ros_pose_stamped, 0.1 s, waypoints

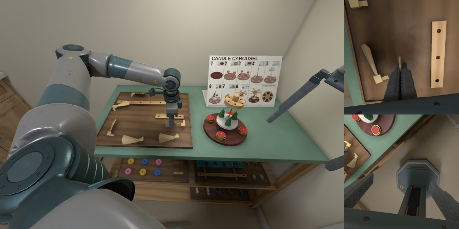R 454 -44 310, -10 25 -96, -20 -95 -22, 128. L 488 369 39, 0 0 -100, 74 67 0, 2. Base. Head 40 43. Camera 119 55 567, 56 47 -68, 64 -77 0
right_pose: {position: {x: 0.4535, y: -0.0443, z: 0.3101}, orientation: {x: -0.987, y: 0.093, z: 0.063, w: 0.119}}
right_gripper: {position: 0.1280}
left_pose: {position: {x: 0.4876, y: 0.3686, z: 0.0395}, orientation: {x: 0.404, y: 0.915, z: 0.000, w: 0.001}}
left_gripper: {position: 0.0021}
base: {forward: 0.0000, left: 0.0000, turn_left: 0.000}
head: {pan: 0.698, tilt: 0.749}

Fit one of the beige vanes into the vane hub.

right_pose: {position: {x: 0.4533, y: -0.0445, z: 0.3100}, orientation: {x: -0.987, y: 0.092, z: 0.064, w: 0.119}}
left_pose: {position: {x: 0.4870, y: 0.3681, z: 0.0643}, orientation: {x: 0.402, y: 0.915, z: 0.000, w: 0.000}}
left_gripper: {position: 0.0000}
base: {forward: 0.0000, left: 0.0001, turn_left: 0.001}
head: {pan: 0.691, tilt: 0.748}
